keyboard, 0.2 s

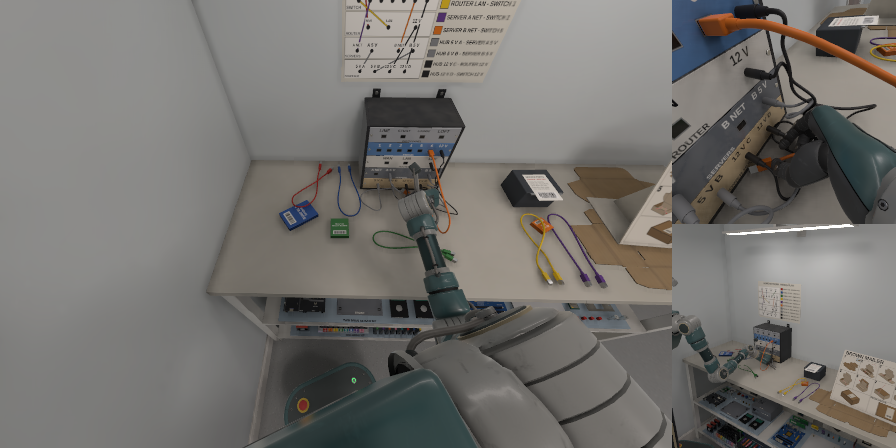R 273 616 559, -18 71 68, 98 5 20, 6, tips 15 32 124, 15 62 124, 6 44 73, -10 40 65, -21 39 59. Base. Camera 633, 0 82 58, 100 0 0

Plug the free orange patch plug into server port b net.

> r2 s3 k2 q8 l2 x5 thumb 0 1 0 middle 0 0 -1 ring 0 0 -2
